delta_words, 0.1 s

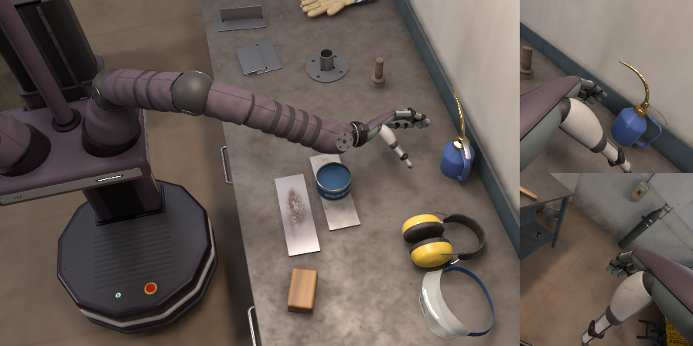R -688 1029 653, 0 100 0, 17 0 -99, 114, tips 15 -24 137, 21 109 141, 4 109 141, -13 110 136, -28 111 118. L 265 1241 962, 83 45 -33, -41 11 -90, 114, tips 15 25 137, 21 -110 141, 4 -110 141, -13 -110 136, -28 -109 119. Camera 2213, -9 81 58, 99 11 0

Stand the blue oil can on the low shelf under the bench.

R left 14 near 3 tipaway 0 L right 17 down 12 away 6 tipnear 4 ccw 5 tipright 2t500500500i500500500m500500500r500500500l500498499
